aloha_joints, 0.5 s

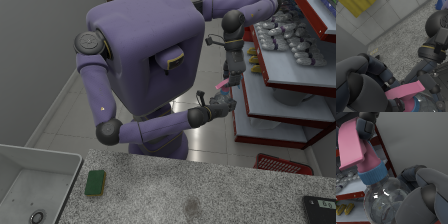R joints 68 23 -83 95 106 -26 29, 413 103 182, -54 70 -47, 78 62 2, 58, tips 17 5 106, 26 79 107, 7 79 107. L joints 104 41 -84 128 72 -80 65, 414 102 297, 0 2 -100, -92 40 1, 12, tips 17 -26 105, 26 -53 106, 7 -53 106. Torso joints 434. Camera 671 -374 774, -48 35 -80, 61 79 -1
[1.819, 0.713, -1.464, 2.226, 1.251, -1.401, 1.138, 0.14, 0.017, -0.026, 0.105, 0.026, -0.053, 0.106, 0.007, -0.053, 0.106, 1.191, 0.398, -1.449, 1.650, 1.844, -0.455, 0.512, 0.71, 0.017, 0.005, 0.106, 0.026, 0.079, 0.107, 0.007, 0.079, 0.107, 0.434]

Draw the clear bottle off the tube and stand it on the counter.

[1.993, 0.450, -1.635, 2.142, 1.336, -1.791, 2.021, 0.00, 0.021, -0.058, 0.089, 0.026, -0.029, 0.092, 0.007, -0.040, 0.100, 1.236, 0.447, -1.548, 1.806, 1.128, -0.306, 1.332, 0.52, 0.020, 0.044, 0.098, 0.026, 0.049, 0.100, 0.007, 0.062, 0.105, 0.434]
